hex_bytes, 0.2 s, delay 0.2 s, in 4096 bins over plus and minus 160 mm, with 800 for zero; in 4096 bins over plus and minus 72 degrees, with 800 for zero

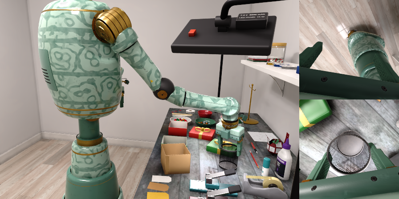R 364 458 932, 12 99 11, 66 0 -75, 79. L -206 380 1423, 0 100 0, 56 0 -83, 110. Camera 1307, 0 24 97, 100 -1 0

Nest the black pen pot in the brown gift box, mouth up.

8547EA5B780080080056F800800800800800800000
